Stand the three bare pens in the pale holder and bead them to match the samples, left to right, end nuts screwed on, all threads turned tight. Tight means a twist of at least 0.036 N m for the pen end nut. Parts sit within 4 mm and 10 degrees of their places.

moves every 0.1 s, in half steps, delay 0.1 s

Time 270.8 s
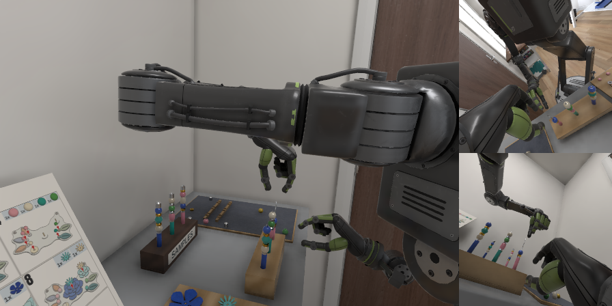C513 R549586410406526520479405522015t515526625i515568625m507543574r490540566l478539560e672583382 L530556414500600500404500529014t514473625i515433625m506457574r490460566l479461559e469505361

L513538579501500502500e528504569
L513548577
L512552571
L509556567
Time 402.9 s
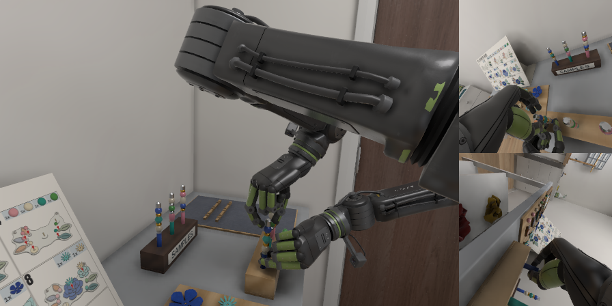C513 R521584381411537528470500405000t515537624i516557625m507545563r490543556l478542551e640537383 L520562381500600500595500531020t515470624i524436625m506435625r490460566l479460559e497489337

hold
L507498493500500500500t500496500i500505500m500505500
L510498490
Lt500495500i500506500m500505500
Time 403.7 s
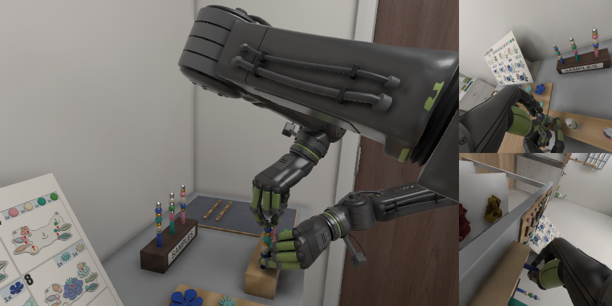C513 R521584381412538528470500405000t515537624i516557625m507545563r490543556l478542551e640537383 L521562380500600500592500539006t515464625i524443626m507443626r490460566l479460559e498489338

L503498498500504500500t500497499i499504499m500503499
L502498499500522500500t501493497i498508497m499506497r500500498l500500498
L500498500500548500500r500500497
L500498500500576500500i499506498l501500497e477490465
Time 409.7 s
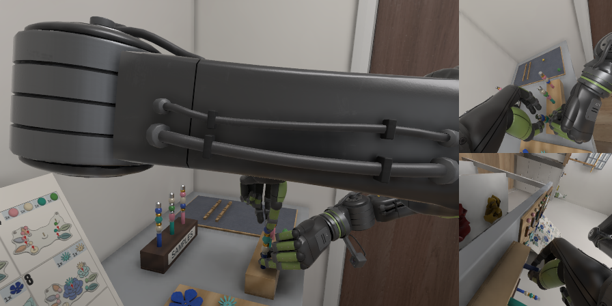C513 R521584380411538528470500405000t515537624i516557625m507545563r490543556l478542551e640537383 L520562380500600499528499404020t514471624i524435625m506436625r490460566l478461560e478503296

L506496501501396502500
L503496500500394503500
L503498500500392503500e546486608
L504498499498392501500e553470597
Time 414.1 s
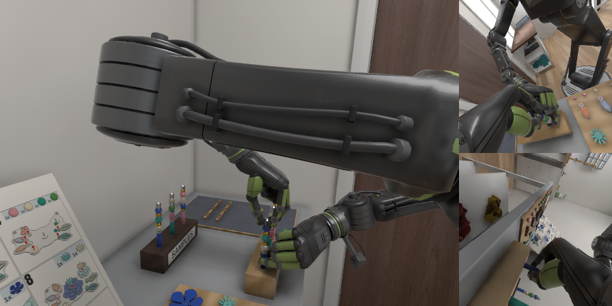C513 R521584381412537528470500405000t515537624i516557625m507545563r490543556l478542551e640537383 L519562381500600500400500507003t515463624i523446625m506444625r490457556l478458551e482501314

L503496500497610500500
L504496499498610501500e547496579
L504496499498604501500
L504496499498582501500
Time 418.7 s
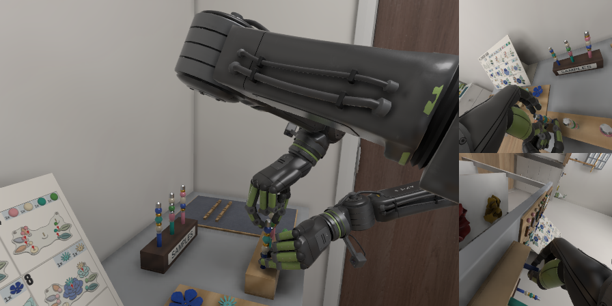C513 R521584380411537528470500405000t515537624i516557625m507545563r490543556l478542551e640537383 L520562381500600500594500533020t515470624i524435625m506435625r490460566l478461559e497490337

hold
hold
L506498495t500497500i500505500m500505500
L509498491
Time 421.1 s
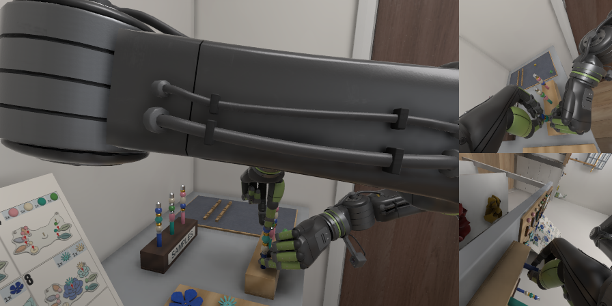C513 R521584381412538528470500405000t515537624i516557625m507545563r490543556l478542551e640537383 L520562380499600499495499400003t516464624i524446625m506446625r490459558l478459552e478501293

L500498500500570497500
L500498500499570498500r500498499
L502498499499572498500
L503498500498576497500
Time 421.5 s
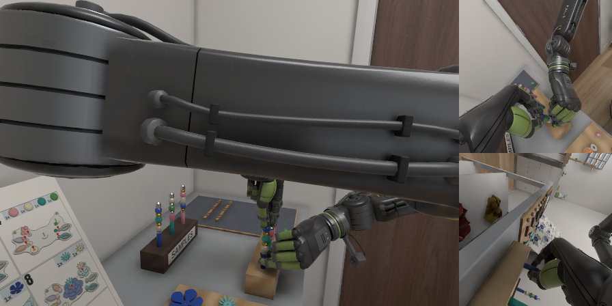C513 R521584381412538528470500405000t515537624i516557625m507545563r490543556l478542551e640537383 L519562380499600500445499417003t516464624i524446625m506446625r490458556l478458551e478502293

L503498500498580497500e508490559
L504498499498590497500
L504498499499602498500
L503498500499606498500e526498594
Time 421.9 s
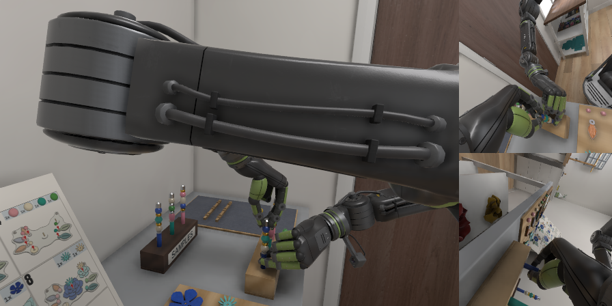C513 R521584381412537528470500405000t515537624i516557625m507545563r490543556l478542551e640537383 L519562380499600499407499464003t516464624i524446625m506446625r490457556l478458551e479500304

L503498500499608498500
L504496499499608498500e542496598
L504496499497610500500
L504496499497608500500e549494581
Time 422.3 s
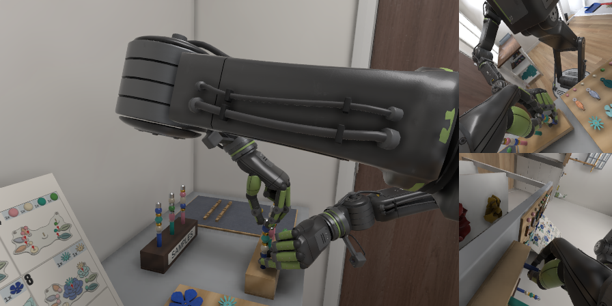C513 R521584381412538528470500405000t515537624i516557625m507545563r490543556l478542551e640537383 L519562381500600501409500542003t516464624i524446625m506446625r490457556l478458551e486500324

L504496499497606500500
L504496499498588501500
L504496499498562501500
L503496498500534503500
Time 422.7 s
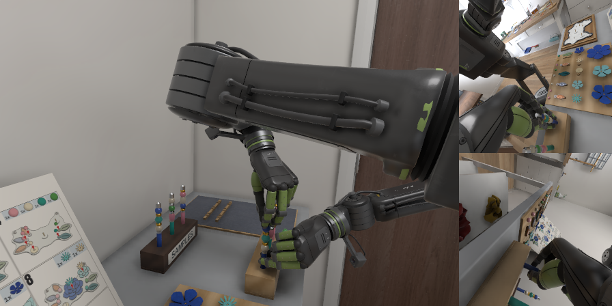C513 R521584381412537528470500405000t516537624i516557625m507545563r490543556l478542551e640537383 L520563381501600500463500593003t516463624i524446625m506445625r490457556l478458551e495499337

L502496499500512503500
L502496499
hold
Lt499492498i499504499
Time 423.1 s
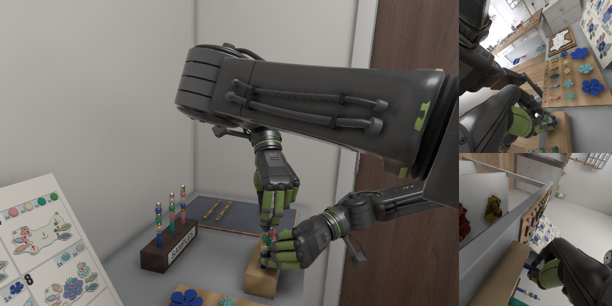C513 R521584381412537528470500405000t516536624i516557625m507545563r490543556l478542551e640537383 L520563381500600499477501597003t516463624i524446625m506445625r490457556l478458551e496499339

Lt499497499i499502499m500502499
L503496498500496500500t500501500i500499500m500499500
L503496498500492500500t500503500i500497500m500497500
Rt501516494 L503498498500488500500t500505500i500496500m500495500e501498502
L503498498501476502500t500507500i500491499m500491499r500502504l500501503
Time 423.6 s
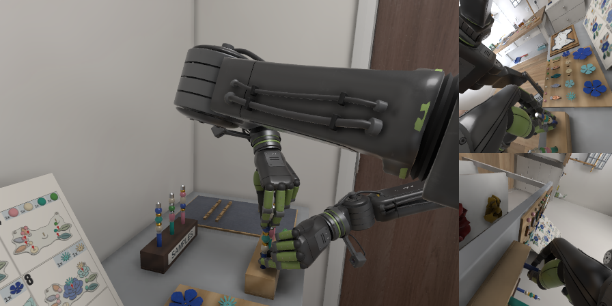C513 R521584381412537528470500405000t515537624i516557625m507545563r490543556l478542551e640537383 L520562381500600499473501596008t516465624i524443626m506443626r490457556l478458551e496499339

L502498499501460502500t500504500i500491499m500491499
L500498497500434500500i499492499m500493499r500502507l501502506e480506475
L502498496501410502500i499498500m500498500r500500504l500501504
L501496494501398502500t500500501i499502501m500502501r500500503l500500503
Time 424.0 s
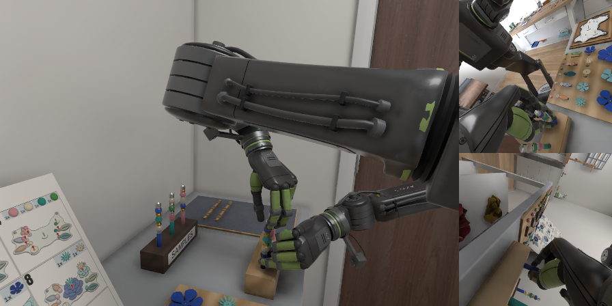C513 R521584380411538528470500405000t515537624i516557625m507545563r490543556l478542551e640537383 L519563381500600499438500579022t516470624i524433625m507433624r490459561l478460555e493499335

L503498493503394500500i500503501r500500502l500500502e457504423
L502498496503392500500r500500502
L503496498501392502500r500500502
L504498495501392502500r500500502l501500501e472500410
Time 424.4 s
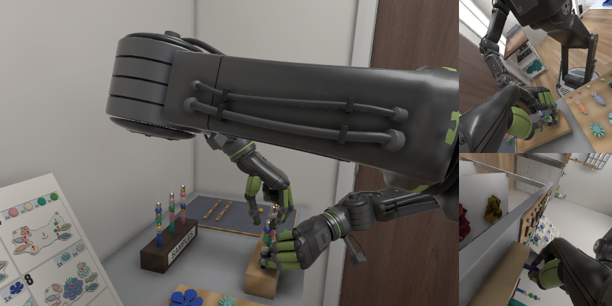C513 R521584380412538528470500405000t515537624i516557625m507545563r490543556l478542551e640537383 L519563381499600499400499510020t515470625i524436626m506435625r490459564l478460558e484500318

L504498495503394500500
L505496496503402500500r500501501
L505496496501414502500l500501501
L505498496501420502500
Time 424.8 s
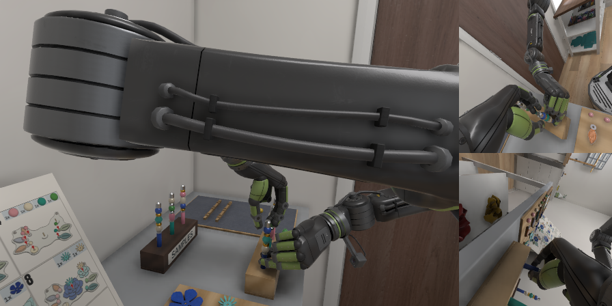C513 R521584380412538528470500405000t515537624i516557625m507545563r490543556l478542551e640537383 L519563380500600499421499438020t515471625i524436626m506435625r490460566l479460559e479501299

L506498498501424502500
L506496498501428502500
L506496498501428502500e497512490
L504498499503424500500
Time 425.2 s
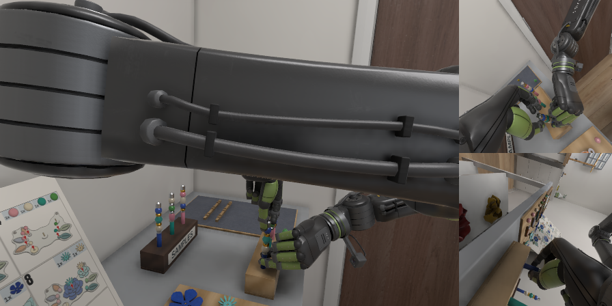C513 R521584380411538528470500405000t515537624i516557625m507545563r490543556l478542551e640537383 L520562380500600499466499406020t515471625i524436626m506435625r490460566l478461560e478502292

L503498500503422500500
L503494500501420502500
L503496500501412502500
L506496501501404502500
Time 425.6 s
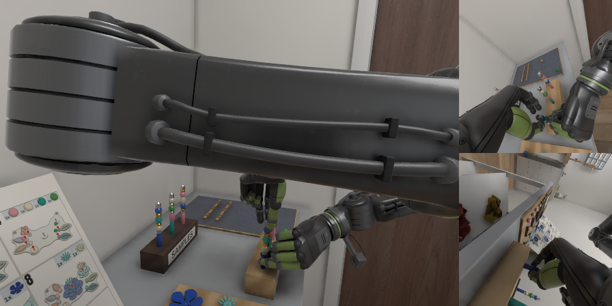C513 R521584380412538528470500405000t515537624i516557625m507545563r490543556l478542551e640537383 L520563380500600499517499401020t515471625i524436626m506436625r490460566l478461560e478502296

L506496501501398502500
L503498500500394503500e538478613
L503498500500392503500
L504496499500392503500e550484600
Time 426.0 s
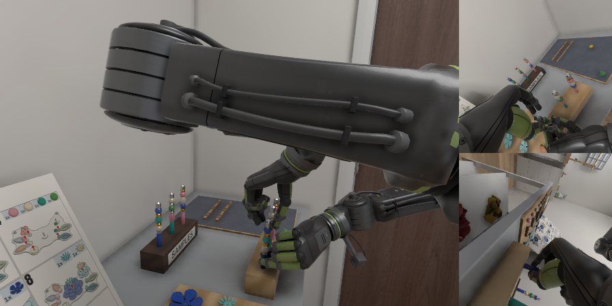C513 R521584380411538528470500405000t515537624i516557625m507545563r490543556l478542551e640537383 L520563380501600500585500448020t515471625i524436626m506435625r490460566l478461560e483498317

L504498499498392501500e556470588
L502498499498398501500e556460571
L502496499498420501500e540468545
L503494498498446501500e531472529
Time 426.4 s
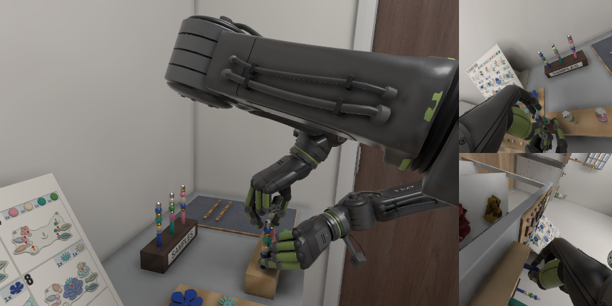C513 R521584380411537528470500405000t515537624i516557625m507545563r490543556l478542551e640537383 L520563381500600500598500522020t515471625i524436626m506436625r490460566l478461560e494493335

L502498496498472501500
hold
hold
hold
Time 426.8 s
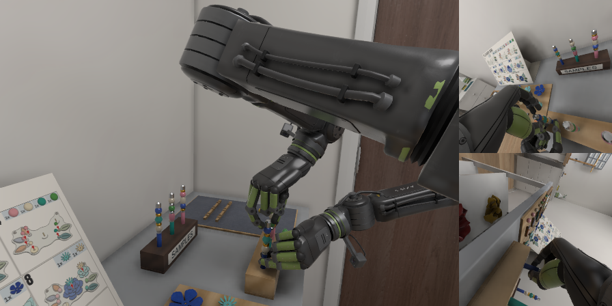C513 R521584380412538528470500405000t515537624i516557625m507545563r490543556l478542551e640537383 L520563381500600500592501539020t515471625i524436626m506436625r490460566l478461560e498489338

L505496494t500494500i500506500m500505500
L507496490
Rt503515495 L506496491t499494500i500506500m500506500
Lt499494500i500506500m500506500
Lt500494500i500506500m500506500
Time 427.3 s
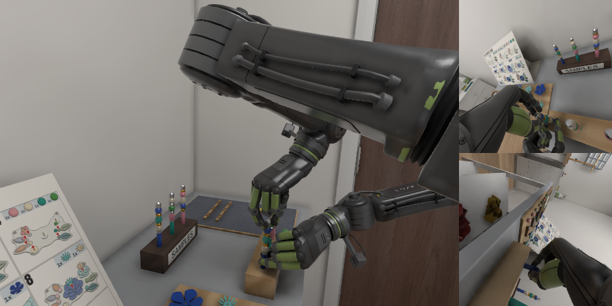C513 R521584380411538528470500405000t515537624i516557625m507545563r490543556l478542551e640537383 L521562379500600499592501539009t515465625i524441626m507440626r490460566l478461560e498489338

Lt500499499i500507499m500501499
L503498498t500495498i499502499m500503498
L503498498500504500500t501490496i499503498m499505497r500500498l500499498
L503498498500524500500t501489497r500500497l501500497
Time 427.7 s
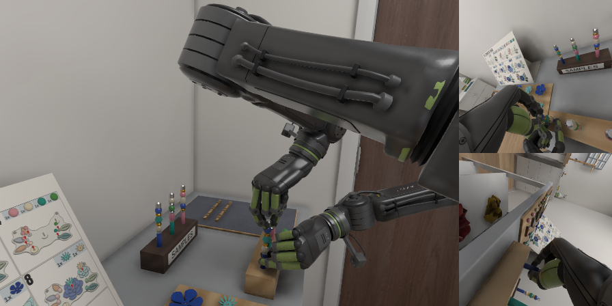C513 R521584380411538528470500405000t515537624i516557625m507545563r490543556l478542551e640537383 L521562379500600499592501539005t515464625i524446626m507442626r490460566l478461560e498489338

L503496500500548500500l501499497
L501496502499574498500r500500497l501499497e477490465
L500496500500596497500i499504499m500505498r500500497
L500496500502606499500t500491497l500500498
